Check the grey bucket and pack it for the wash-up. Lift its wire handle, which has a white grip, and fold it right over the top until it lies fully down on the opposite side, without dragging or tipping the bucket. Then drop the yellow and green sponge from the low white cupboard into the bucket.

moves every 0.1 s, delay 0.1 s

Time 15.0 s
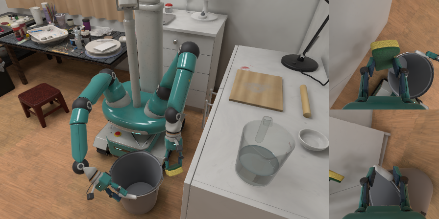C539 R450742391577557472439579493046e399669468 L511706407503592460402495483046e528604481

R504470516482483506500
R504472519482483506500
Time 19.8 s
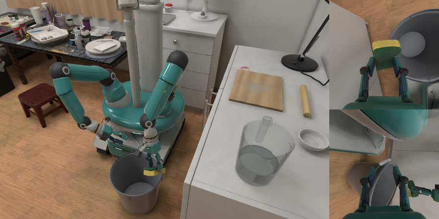C539 R440734471582557500557418492046e373633490 L487719415513594469426530560046e512610466

R494495503 L455531515503535489500
L458528516502535490500
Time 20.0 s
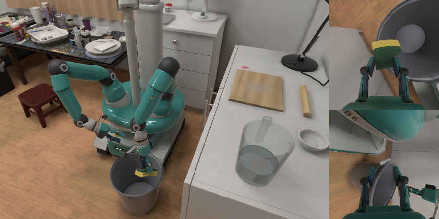C539 R437732473582557501557418492046e371631493 L477727418515594468447535578046e503614460

L462528516502535491500
R500499500 L469533513502530492500
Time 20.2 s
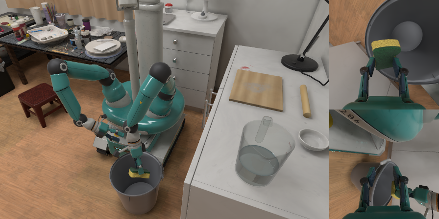C539 R436731473582557501557418492046e371631493 L468733421514593466472536589046e494618456

L478538508501522494500
L489544502501512497500
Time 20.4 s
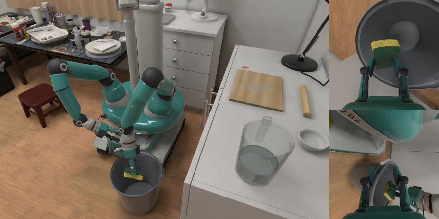C539 R436731473582557501557418492046e371631493 L461740424512593465496536593046e486623453

L498549496
L502551493
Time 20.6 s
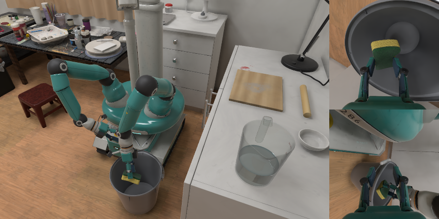C539 R436731473582557501557418492046e371631493 L458750425511593464507535593046e481630448

L502549493
L503546493499500501500
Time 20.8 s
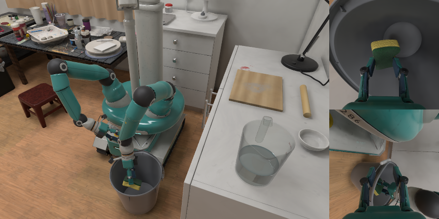C539 R436731473582557501557418492046e371631493 L458761423511593465507535593046e479640443

L503543494
L502536495
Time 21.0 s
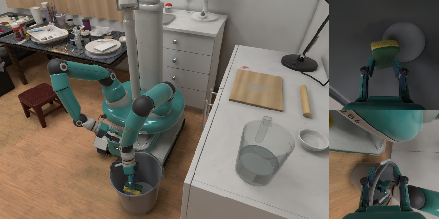C539 R436731473582557501557418492046e371631493 L459772422511593464507535593046e478650439

L501527496
L501519497
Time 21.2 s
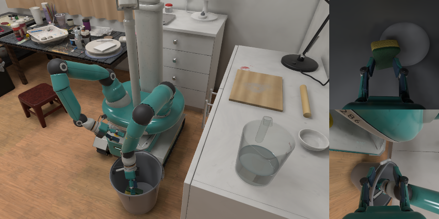C539 R436731473582557501557418492046e371631493 L459780421510593464507535593046e477659436

L501513498
L500506499
